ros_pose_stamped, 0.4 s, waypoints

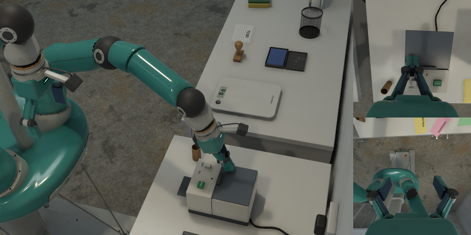R 387 -207 440, 0 0 -100, 0 -100 0, 96. L 716 22 118, 40 0 -91, 0 -100 0, 0. Camera 911 -759 1094, -28 66 -70, 95 32 -8
right_pose: {position: {x: 0.3871, y: -0.2070, z: 0.4403}, orientation: {x: 1.000, y: 0.000, z: -0.001, w: 0.000}}
right_gripper: {position: 0.0960}
left_pose: {position: {x: 0.7157, y: 0.0217, z: 0.1179}, orientation: {x: 0.978, y: -0.002, z: 0.207, w: 0.001}}
left_gripper: {position: 0.0000}

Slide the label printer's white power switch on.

right_pose: {position: {x: 0.3869, y: -0.2070, z: 0.4403}, orientation: {x: 1.000, y: 0.000, z: 0.000, w: 0.000}}
left_pose: {position: {x: 0.7102, y: 0.0238, z: 0.1237}, orientation: {x: 0.980, y: -0.001, z: 0.199, w: -0.001}}
